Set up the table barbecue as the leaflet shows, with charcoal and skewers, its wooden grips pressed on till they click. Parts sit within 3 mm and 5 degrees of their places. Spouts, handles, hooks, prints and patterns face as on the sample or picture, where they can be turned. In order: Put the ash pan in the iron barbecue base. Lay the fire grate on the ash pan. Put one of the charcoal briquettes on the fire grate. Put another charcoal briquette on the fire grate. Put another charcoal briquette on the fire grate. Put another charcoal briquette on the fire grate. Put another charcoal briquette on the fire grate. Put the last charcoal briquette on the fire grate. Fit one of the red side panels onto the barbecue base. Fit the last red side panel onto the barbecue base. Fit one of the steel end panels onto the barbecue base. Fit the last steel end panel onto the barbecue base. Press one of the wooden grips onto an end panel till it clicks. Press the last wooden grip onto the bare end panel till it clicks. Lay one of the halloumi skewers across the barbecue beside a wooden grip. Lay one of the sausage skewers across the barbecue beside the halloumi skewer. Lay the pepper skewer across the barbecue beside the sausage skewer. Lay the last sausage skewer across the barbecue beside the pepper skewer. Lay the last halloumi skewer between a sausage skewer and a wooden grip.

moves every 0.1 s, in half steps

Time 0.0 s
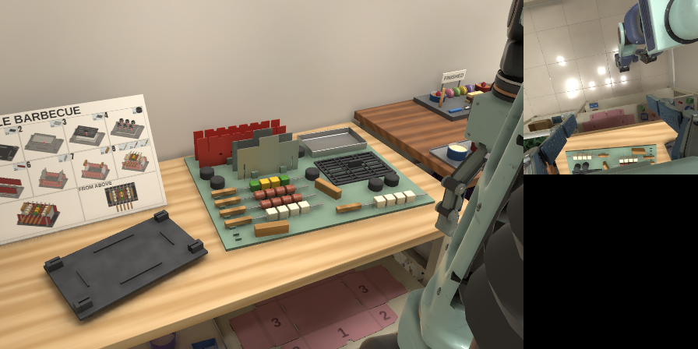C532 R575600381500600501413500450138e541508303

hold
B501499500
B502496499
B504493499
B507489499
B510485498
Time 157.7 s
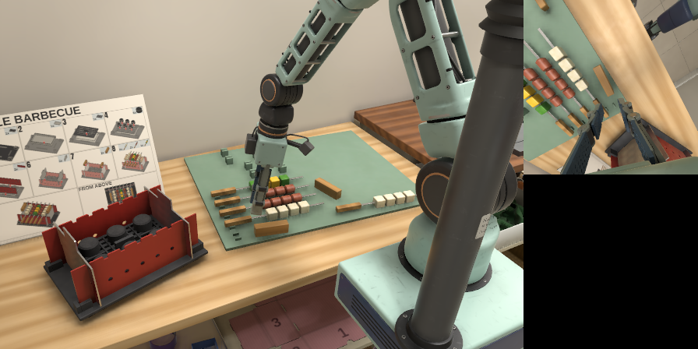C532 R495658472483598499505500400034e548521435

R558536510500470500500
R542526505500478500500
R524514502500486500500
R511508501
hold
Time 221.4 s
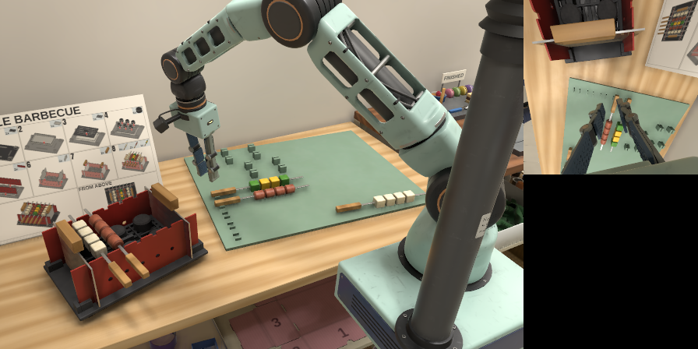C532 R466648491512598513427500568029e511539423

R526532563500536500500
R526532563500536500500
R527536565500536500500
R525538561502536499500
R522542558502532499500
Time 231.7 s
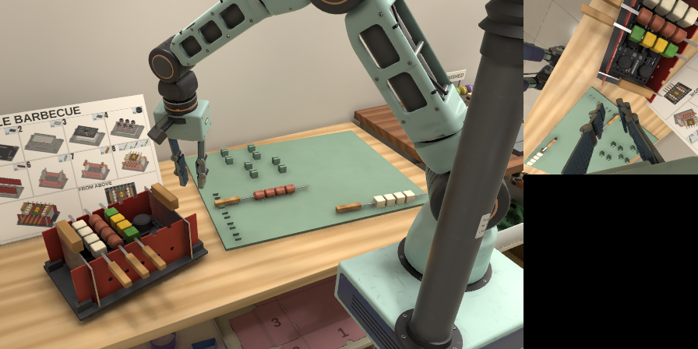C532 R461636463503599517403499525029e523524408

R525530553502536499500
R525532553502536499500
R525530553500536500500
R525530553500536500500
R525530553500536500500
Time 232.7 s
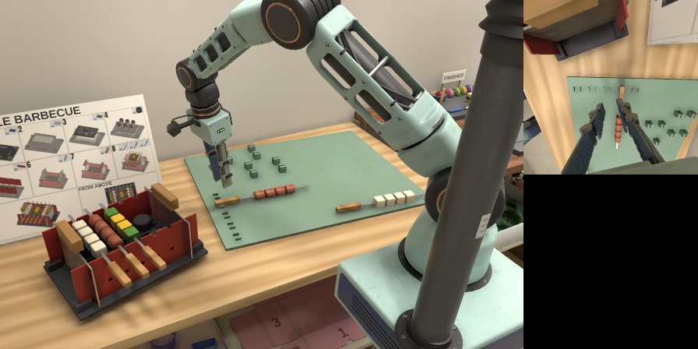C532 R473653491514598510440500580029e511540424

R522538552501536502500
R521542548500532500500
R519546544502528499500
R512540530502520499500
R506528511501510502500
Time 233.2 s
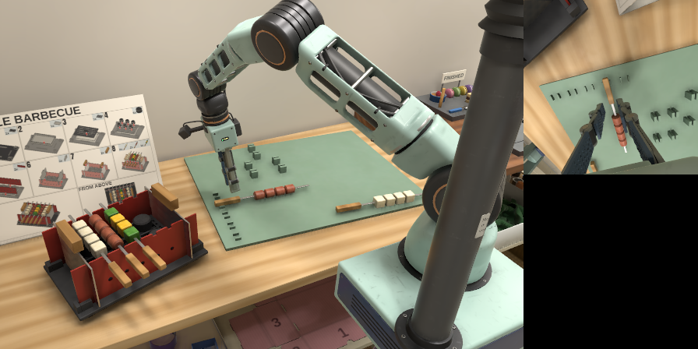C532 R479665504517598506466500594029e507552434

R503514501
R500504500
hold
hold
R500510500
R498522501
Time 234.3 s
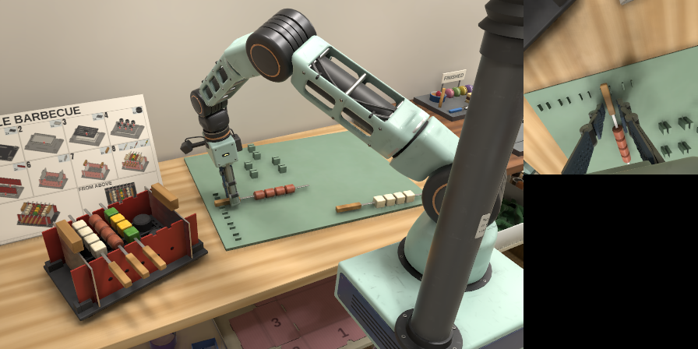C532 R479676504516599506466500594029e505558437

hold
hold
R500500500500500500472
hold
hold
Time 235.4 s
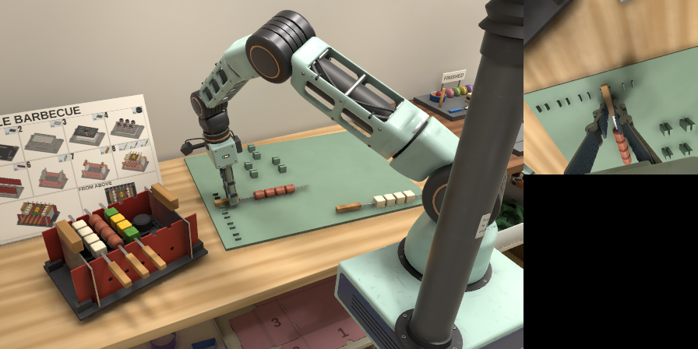C532 R479676504516599506466500594013e505558437

R499472498500498500500
R494462483501488497500
R489460468501476497500
R483456457499468498500
R481456451499464498500
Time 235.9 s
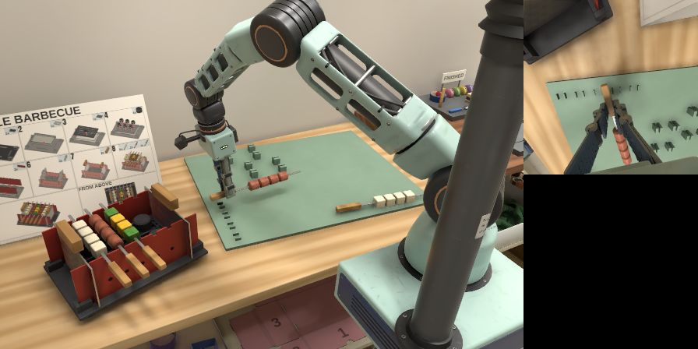C532 R476665496515598510449499586013e507549431

R481460450499464498500
R480460448500462500500
R481460450500462500500
R481460451497464499500
R479462452497466499500
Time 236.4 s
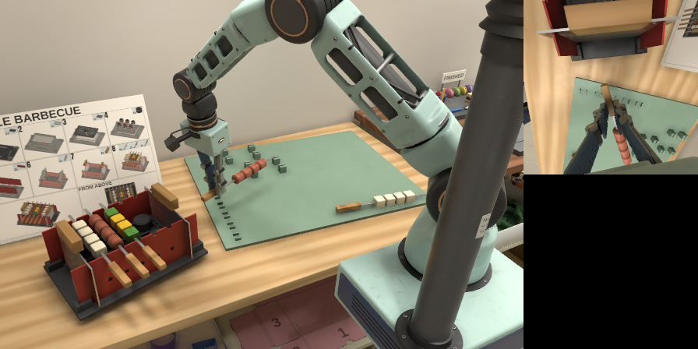C532 R470654482510598514422500562013e512537420

R481460451499464498500
R481460450499464498500
R481460450500464500500
R481460451500464500500
R481460450499464498500
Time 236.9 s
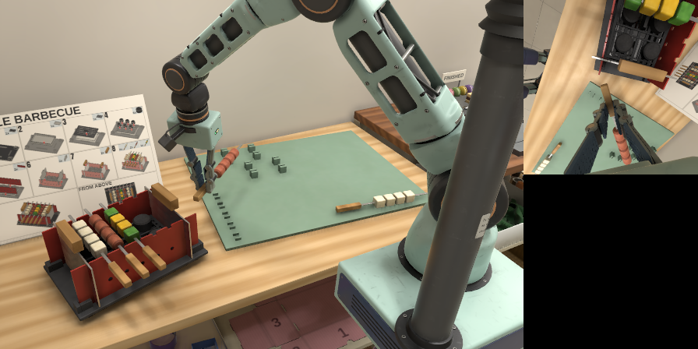C532 R465643469505598517405499531013e519528412

R481460450499462498500
R481462450500462500500
R481460450500464500500
R479460450500464500500
R479460452500464500500
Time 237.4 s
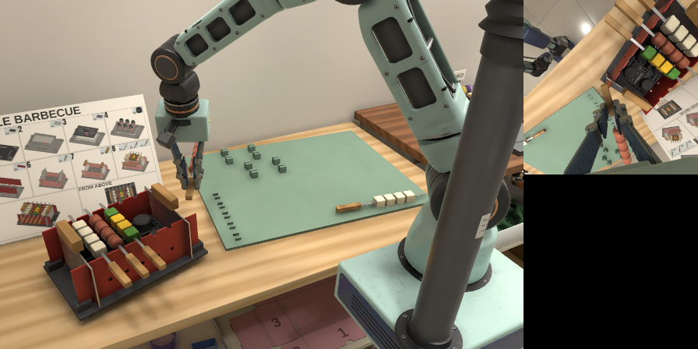C532 R460634456500598518400500499013e527521407

R481460450499462498500
R481460450499462498500
R479462450498464501500
R481468450498464501500
R481476451500464500500
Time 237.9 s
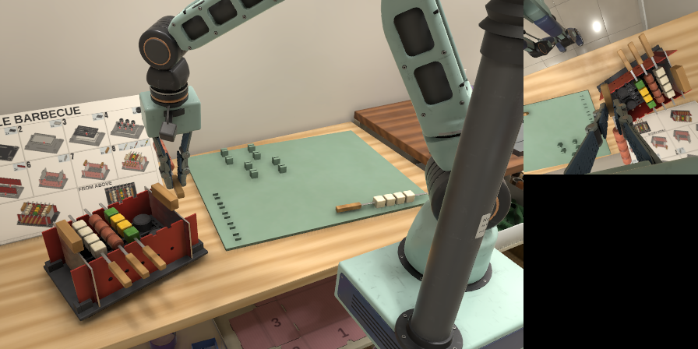C532 R454623441493599516408500461013e533517403

R481494450500464500500
R481514450500464500500
R483548457500468500500
R486578467501476502500
R491592480501486502500
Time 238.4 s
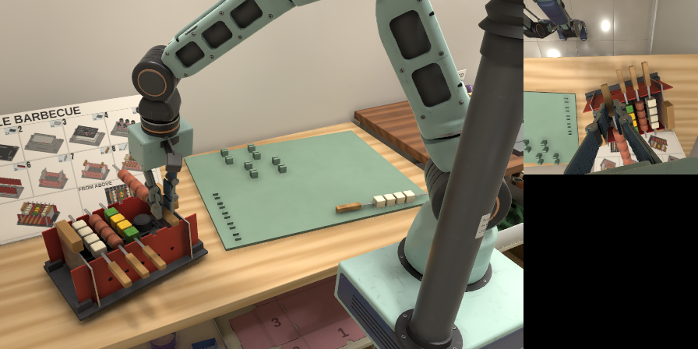C532 R449634429489598514423500436013e531518402

R496586489500492500500
R501562497
R503538501
R501516502
hold
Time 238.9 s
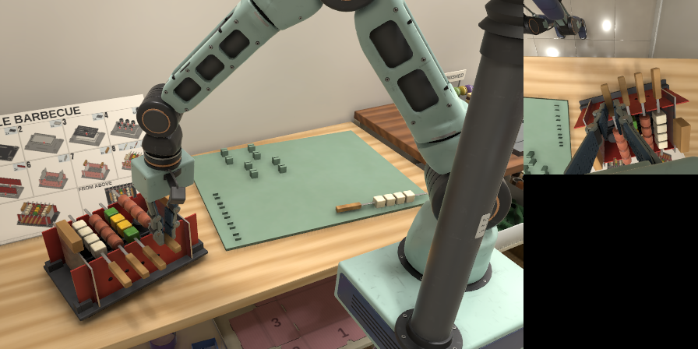C532 R449647429489599513424500434013e523523403

R500498500
R500498500501500502500
R500500500
hold
hold
R500504500
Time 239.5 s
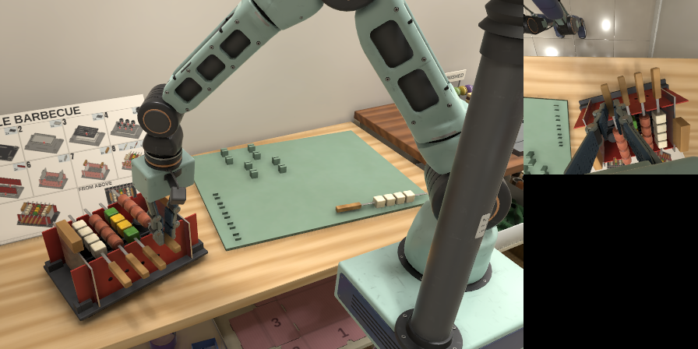C532 R449647429488598513424500434013e524523403

R500508500
R500514500501500502500
R500518500
R502516499
R500514500
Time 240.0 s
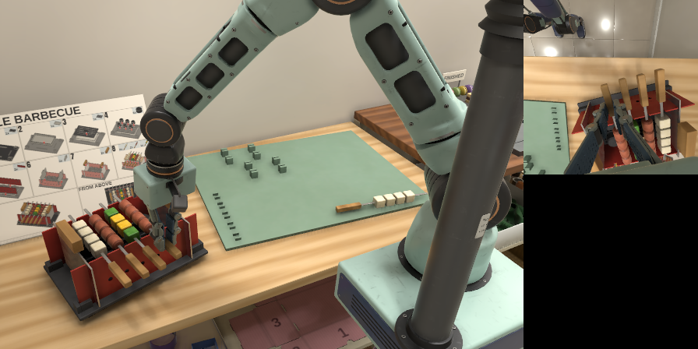C532 R449651428488598513424500434013e522524404

R500510500
R500508500500500500510
R500504500
hold
hold
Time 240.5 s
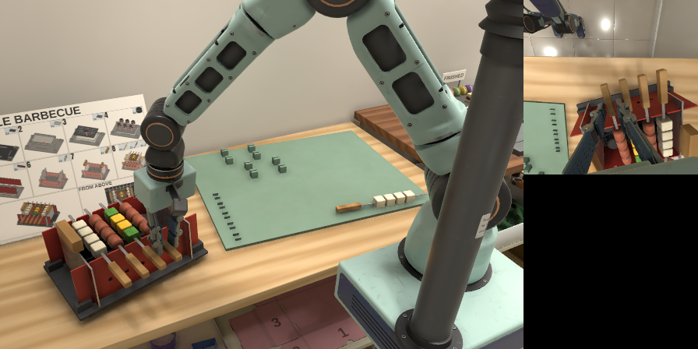C532 R449653429488598513424499434024e521525404

hold
hold
R500488500
R503472501
R510452505500498500500
R522444514499492498505
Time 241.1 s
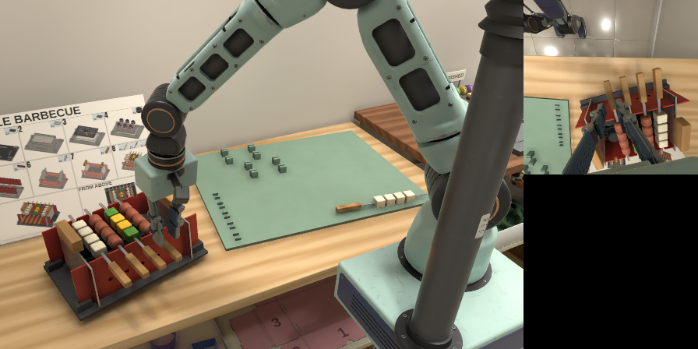C532 R451645429488598513426500433024e524522404

R549466532497484492500
R575496546496478489500e534484520
R586512553496476489500
R588516554496474489500
R586518553496474489500
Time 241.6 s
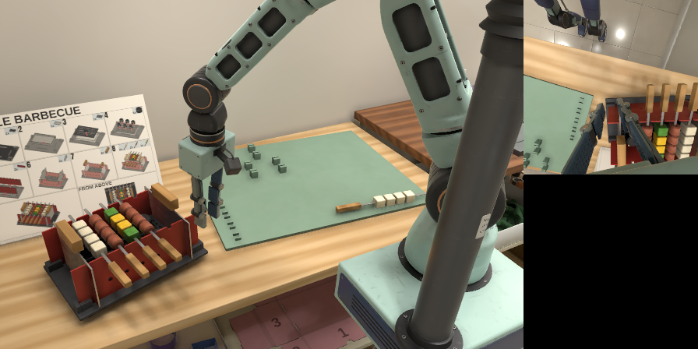C532 R469644441494599509440503420029e535517409

R587520555497474486500
R586520553497474486500
R588522554497474486500
R584522554496476489500
R584522554496476489500
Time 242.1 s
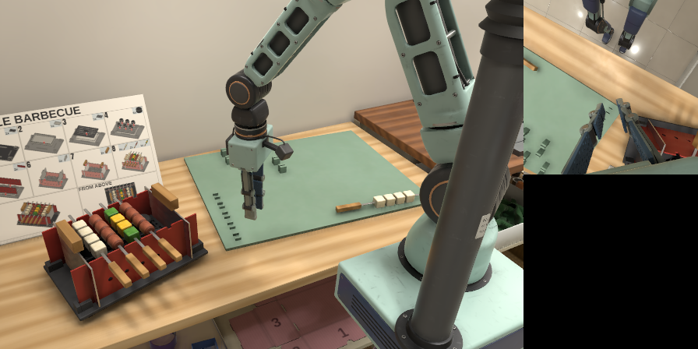C532 R496651458504600505464506407029e540517418

R583520552498474488500
R586520553498474488500
R586520553498474488500
R586522553498474488500
R586522553498474488500
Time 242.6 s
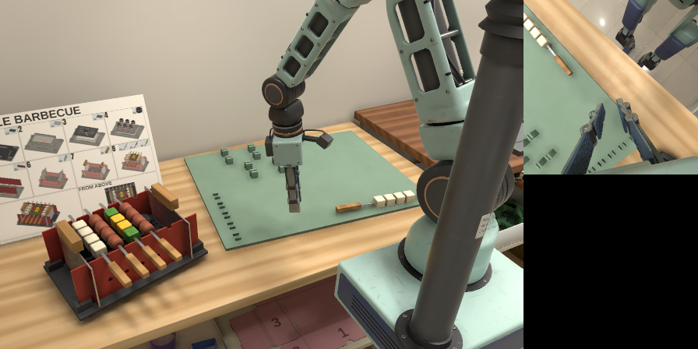C532 R517656471513599504487506401029e544519427

R585520556498476488500
R587522555497476486500
R584520554498474488500
R586520553498474488500
R587520555498476488500
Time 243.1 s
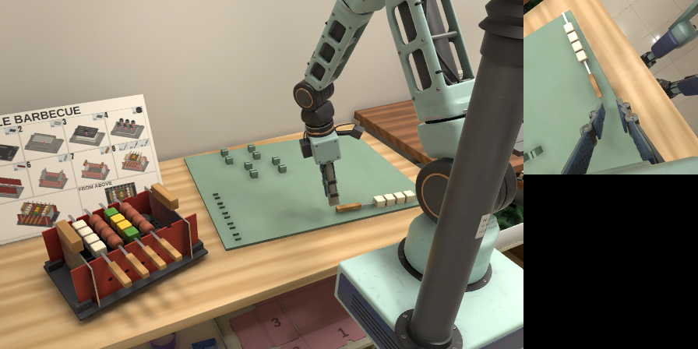C532 R541662486523597506511503401029e548522437

R576520550499476490500
R568518544499478490500
R551512531499486492500
R530506519501492496500
R514502510501496497500
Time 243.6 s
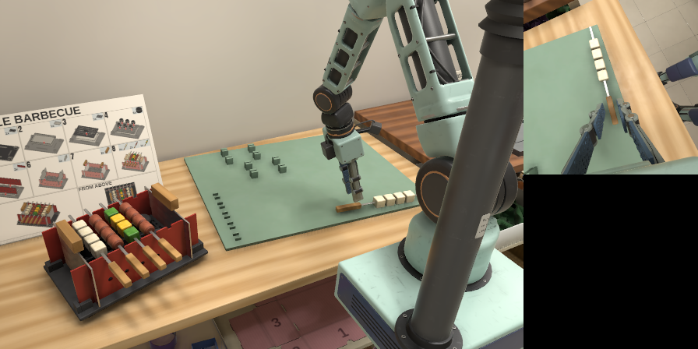C532 R558666497529595508527500404029e551526445

hold
hold
hold
R500510500
R501522502
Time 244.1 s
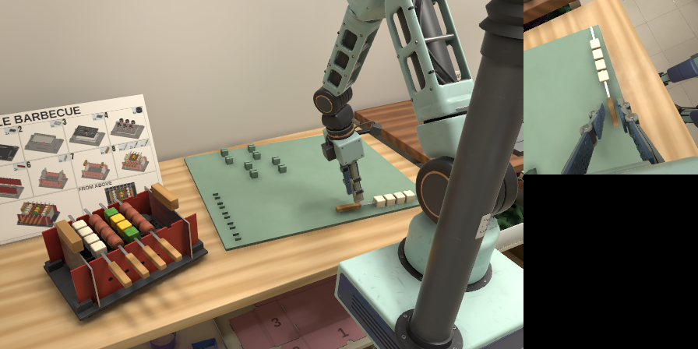C532 R558668497530595508528500404029e550527445

R503532503
R503538503
R503532501
R500524500
hold
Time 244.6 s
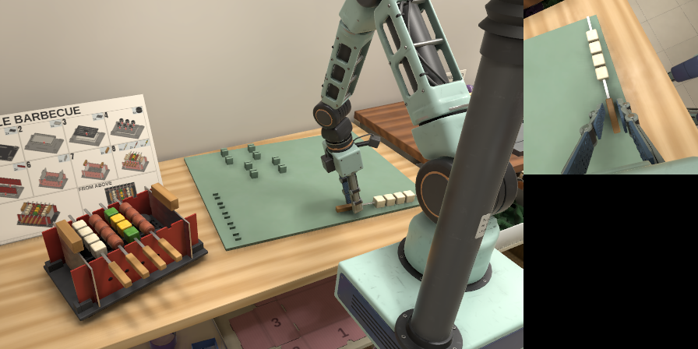C532 R559676498530595508528500404029e547532451

hold
R500500500
R500502500500498500472
hold
R500500500500500500500
hold
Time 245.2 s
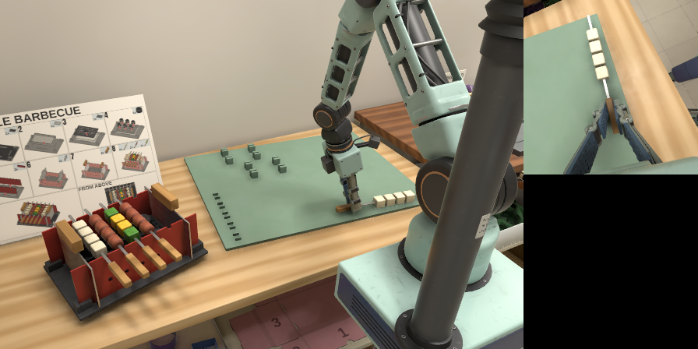C532 R559676498530595509529500404014e547533451

hold
hold
hold
hold
R500486500
R497474497500498500500
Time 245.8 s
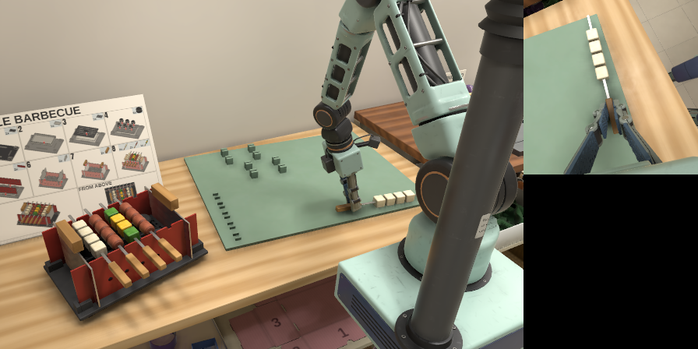C532 R559675498530595509529500404013e547532450

R478466486500488500500
R459464474500478500500
R446462466499470498500
R438464462499464498500
R434468461500464500500
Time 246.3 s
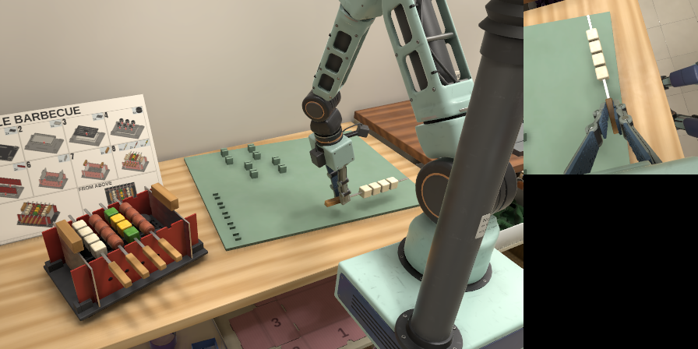C532 R549666492527595514546500411013e547524439

R433468460500464500500
R433468460500462500500
R436468461500464500500
R436470461498464501500
R433468460497462499500
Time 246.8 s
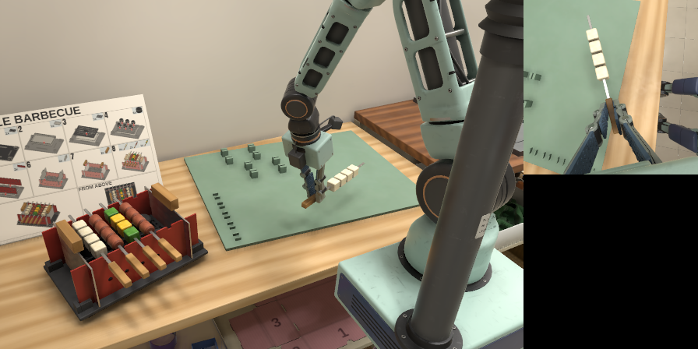C532 R529657479519595524577500436013e548517426

R435468459499464498500
R433468460500464500500
R436470461500464500500
R434468461500464500500
R434468461500464500500
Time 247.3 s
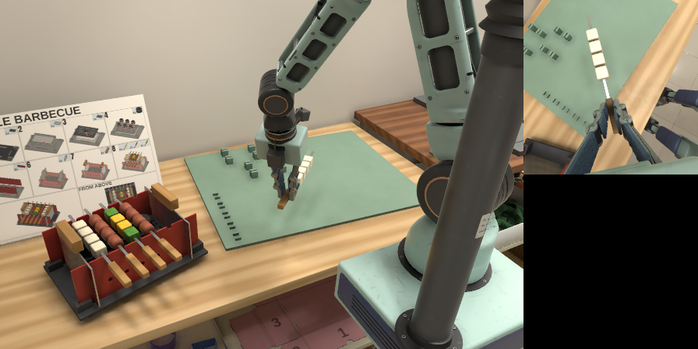C532 R510648468511595529594499466013e550514417

R435470459498464501500
R436470461498464501500
R436468461501464502500
R433468460501462502500
R435468459500464500500
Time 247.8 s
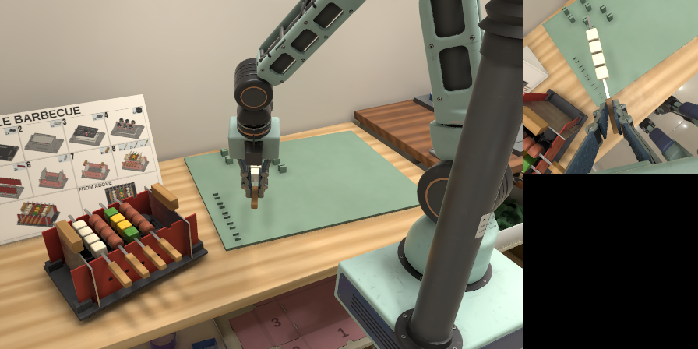C532 R492639456500595531600500502013e551512412

R434468461500464500500
R431468460500462500500
R433472460500464500500
R435474459501464502500
R435482459501462502500
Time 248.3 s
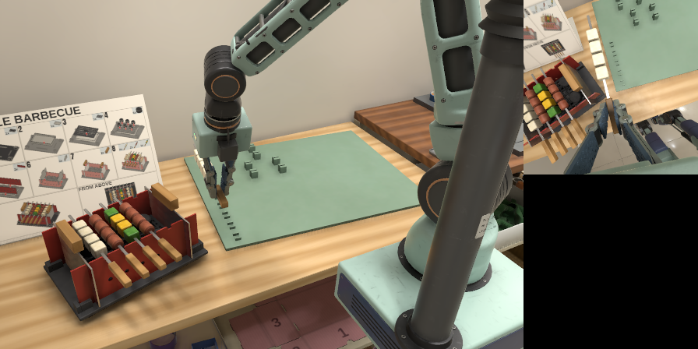C532 R474631445489595529593499536013e550512410

R436492461500464500500e477506501
R433512460498464501500
R438536462499466503500
R457560473501476502500
R475574483501486502500
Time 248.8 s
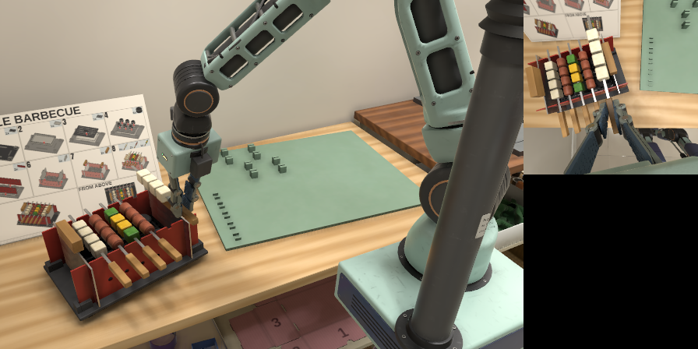C532 R458637435482595524578499563013e539516414

R491560492
R499536498
R502516499
hold
hold
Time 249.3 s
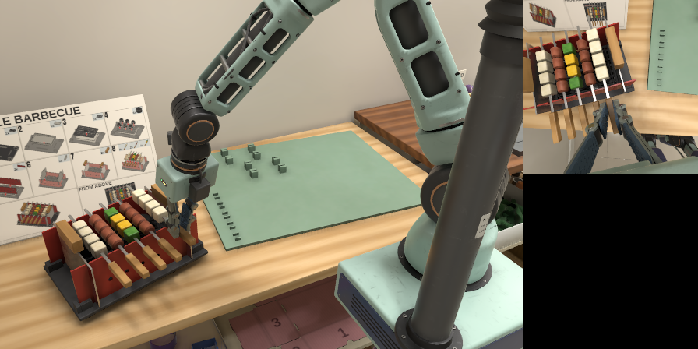C532 R456647434480595523576500565013e533520416

hold
R501504502
R501510502
R501514502503500501500
R501516502
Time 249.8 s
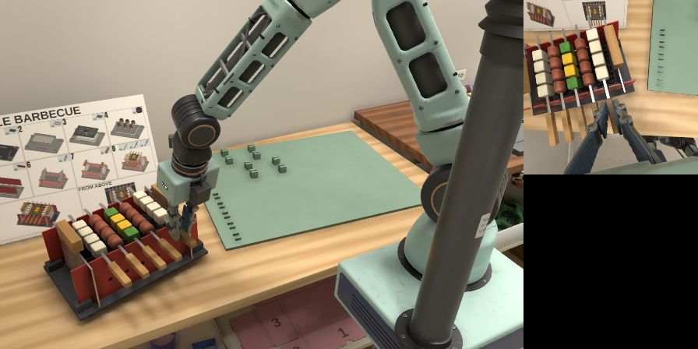C532 R456649434480595524576500565013e532520416

R500516500
R500514500
R500510500
R500506500501500502510
R500504500
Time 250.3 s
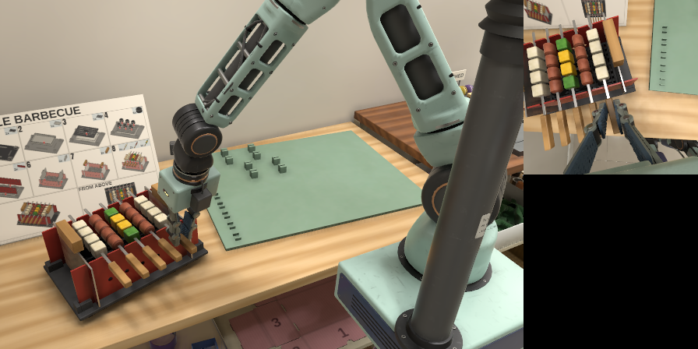C532 R456652434480595524576500565017e530521416

R500502500500500500500
R500500500
hold
hold
R500490500
R500478500
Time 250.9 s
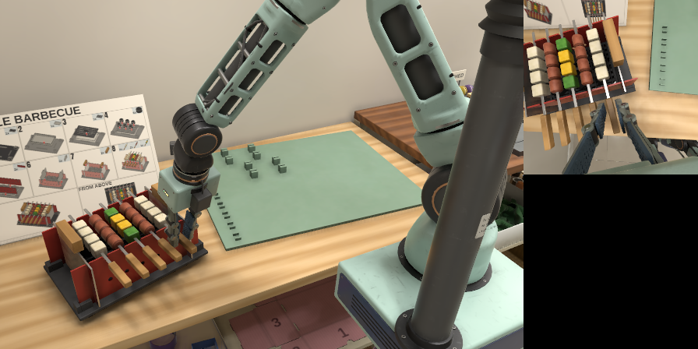C532 R456652434480595524576500565024e530521416

R500458500
R500442500500500500540
R500434500500500500540
R498430501500500500540
R498432501500500500540
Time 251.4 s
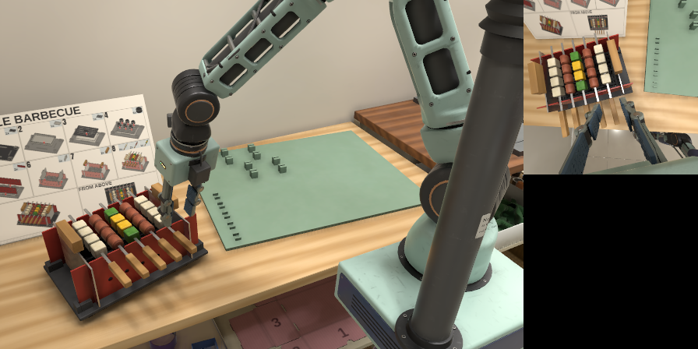C532 R456638434479595524576500565042e540516414

R498438501499500498540
R500454500499500498527
R500472500
R500488500
hold
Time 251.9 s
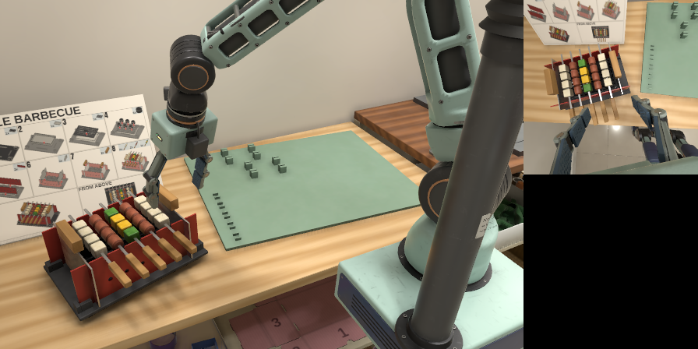C532 R456625434480595524576500565090e545513412

hold
hold
hold
hold
hold
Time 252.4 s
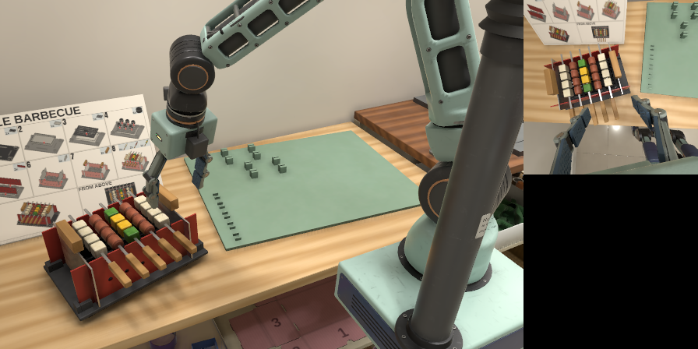C532 R456625434480595524576500565090e545513412

hold
hold
hold
hold
hold
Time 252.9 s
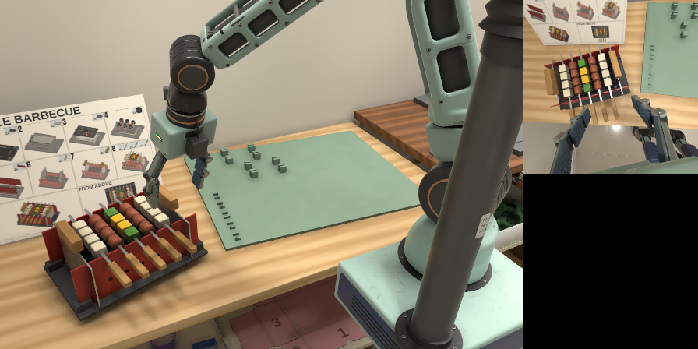C532 R456625434480595524576500565090e545513412

done
